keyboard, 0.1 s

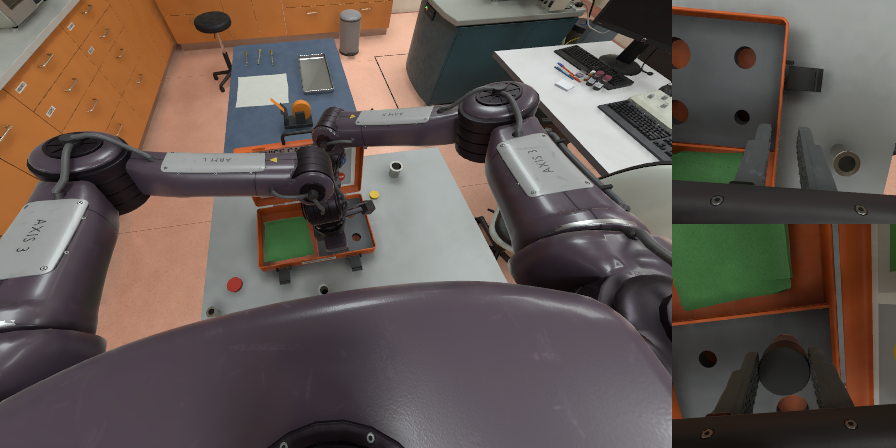R -47 612 398, -14 99 -2, -15 0 99, 41. L 11 564 241, 17 98 6, 19 3 -98, 22. Base. Head -10 62. Camera 1502, 0 88 47, 100 0 0

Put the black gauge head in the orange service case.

R> d2 f9 w1 x10
